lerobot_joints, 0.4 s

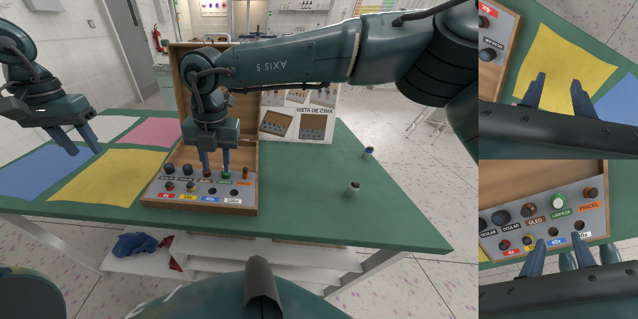R joints 118 -2 -103 83 -60 80 -99, 398 93 916, 1 1 -100, -3 -100 -1, 41. L joints 145 75 -127 104 -73 102 42, 385 408 954, 0 0 -100, -25 97 0, 41. Torso joints 244. Base. Head 6 40. Camera 114 8 1182, 76 8 -64, 10 -100 0
{"right_j1.pos": 118.3, "right_j2.pos": -2.2, "right_j3.pos": -103.1, "right_j4.pos": 83.0, "right_j5.pos": -60.3, "right_j6.pos": 80.5, "right_j7.pos": -98.7, "right_grip.pos": 37, "left_j1.pos": 145.0, "left_j2.pos": 74.5, "left_j3.pos": -127.5, "left_j4.pos": 104.4, "left_j5.pos": -73.4, "left_j6.pos": 102.4, "left_j7.pos": 41.7, "left_grip.pos": 37, "t1.pos": 244.2, "forward.pos": 0.0, "left.pos": 0.0, "turn_left.pos": 0.0, "pan.pos": 5.6, "tilt.pos": 40.1}

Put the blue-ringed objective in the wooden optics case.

{"right_j1.pos": 120.5, "right_j2.pos": 11.7, "right_j3.pos": -106.6, "right_j4.pos": 92.6, "right_j5.pos": -60.6, "right_j6.pos": 80.0, "right_j7.pos": -100.5, "right_grip.pos": 37, "left_j1.pos": 145.4, "left_j2.pos": 74.5, "left_j3.pos": -128.0, "left_j4.pos": 104.4, "left_j5.pos": -73.3, "left_j6.pos": 102.3, "left_j7.pos": 54.0, "left_grip.pos": 37, "t1.pos": 244.2, "forward.pos": 0.0, "left.pos": -0.1, "turn_left.pos": 0.0, "pan.pos": 5.7, "tilt.pos": 40.1}
